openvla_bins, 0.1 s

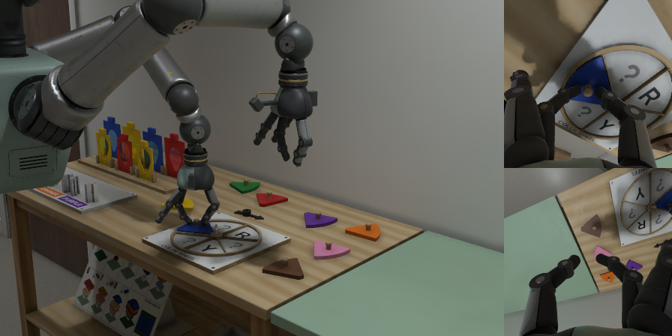R 83 -26 1420, 0 96 29, -50 -25 83, 24, tips 0 -21 145, 23 102 130, 0 20 147, -23 102 130. L -140 129 1710, -1 95 30, 99 5 -12, 20, tips 0 20 145, 23 -91 139, 0 -18 147, -23 -90 139. Base. Camera 664, 0 -96 -29

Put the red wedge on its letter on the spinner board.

128 128 128 128 128 128 48 128 128 128 128 128 128 128 128 128 128 128 128 128 117 124 128 128 128 46 128 128 128 128 127 128 128 128 128 128 126 127 128 128 128
